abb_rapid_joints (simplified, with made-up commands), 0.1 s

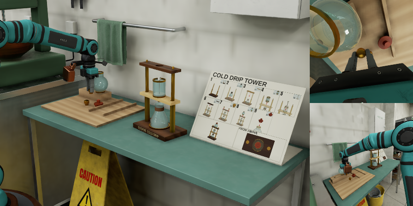R joints -17 7 102 0 71 -164, 683 187 866, 0 0 -100, 1 -100 0, 26. Camera -262 -1679 1466, 56 77 -31, 81 -59 0
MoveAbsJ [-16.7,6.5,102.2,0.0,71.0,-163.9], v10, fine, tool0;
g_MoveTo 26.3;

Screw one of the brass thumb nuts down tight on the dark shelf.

MoveAbsJ [-15.9,6.1,101.9,-0.1,71.8,-163.7], v40, fine, tool0;
g_MoveTo 0.0;
